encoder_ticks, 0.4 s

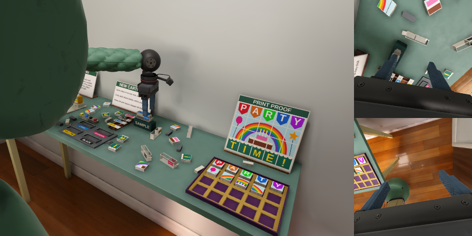R joints 119 68 -95 100 -76 109 -147, 697 -508 294, 0 0 -100, 0 -100 0, 110. L joints 109 56 -103 102 101 -90 -29, 778 342 117, 0 -1 -100, -96 -28 1, 67. Torso joints 454. Base. Camera 56 -213 511, 79 45 -42, 52 -85 7
3400,2827,967,3181,1188,3290,377,110,3285,2683,874,3205,3195,1027,1718,67,454,0,0,2048

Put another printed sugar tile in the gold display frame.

3400,2827,967,3180,1188,3291,376,110,3291,2735,856,3132,3178,1015,1630,67,453,0,0,2048
